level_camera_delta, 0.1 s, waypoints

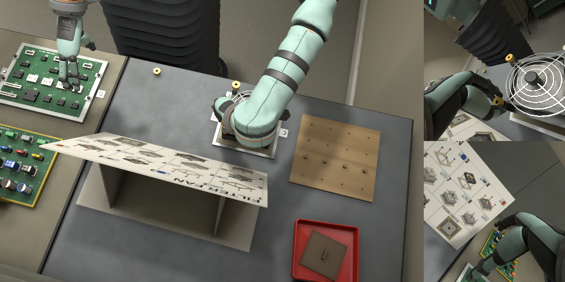R -262 689 459, 0 100 0, -25 0 -97, 81, tips 13 -10 103, 18 89 104, 3 90 105. L 31 835 406, -1 100 0, 56 1 -83, 12, tips 12 -26 104, 21 -50 105, 5 -52 105. Base. Camera 933, 0 92 39, 100 0 0

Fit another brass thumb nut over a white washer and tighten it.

R501500500500500500500 L498500500500611500488t499490497i498505498m500505498 B500500500
